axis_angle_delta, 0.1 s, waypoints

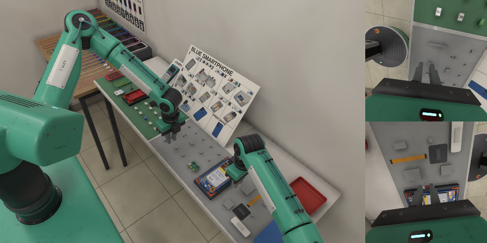R 581 -84 55, 1 1 -100, -100 -4 -1, 19. L 503 219 65, -1 0 -100, 100 2 -1, 17. Base. Camera 138 -329 839, 43 55 -71, 80 -61 1

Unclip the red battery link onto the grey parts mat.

right position: -0.4 -0.9 -0.2; rotation: 0.09 -0.03 1.00 2.2; gripper: 1.7
left position: 0.0 0.0 0.0
base: 0.0 0.0 0.0
